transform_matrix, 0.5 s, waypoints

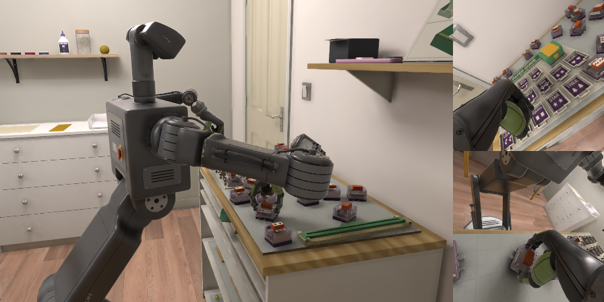R 330 -177 902, 0 -1 -100, -59 81 0, 52, tips 15 14 124, 24 81 125, 6 81 125, -10 40 63, -21 39 56. L 422 357 1000, 0 0 -100, -94 35 0, 0, tips 21 -44 81, 17 -48 125, 6 -44 74, -10 -40 66, -23 -39 60. Base. Camera -258 -1013 1339, 46 85 -24, 88 -48 -1
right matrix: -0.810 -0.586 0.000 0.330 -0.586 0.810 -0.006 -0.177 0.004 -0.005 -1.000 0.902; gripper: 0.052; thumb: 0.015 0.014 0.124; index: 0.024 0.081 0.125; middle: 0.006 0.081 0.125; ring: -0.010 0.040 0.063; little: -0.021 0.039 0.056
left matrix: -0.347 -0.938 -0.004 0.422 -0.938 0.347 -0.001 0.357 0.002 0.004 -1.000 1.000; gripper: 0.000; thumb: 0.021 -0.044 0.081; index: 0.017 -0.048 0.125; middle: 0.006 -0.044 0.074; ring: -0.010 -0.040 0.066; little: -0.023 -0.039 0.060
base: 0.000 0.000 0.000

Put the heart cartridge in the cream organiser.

right matrix: -0.813 -0.583 0.000 0.343 -0.583 0.813 -0.005 -0.166 0.003 -0.004 -1.000 0.959; gripper: 0.037; thumb: 0.016 0.032 0.122; index: 0.023 0.072 0.124; middle: 0.006 0.071 0.123; ring: -0.010 0.041 0.057; little: -0.021 0.040 0.053
left matrix: -0.355 -0.935 0.002 0.422 -0.935 0.355 -0.002 0.357 0.002 -0.002 -1.000 1.000; thumb: 0.022 -0.045 0.081; ring: -0.010 -0.041 0.067
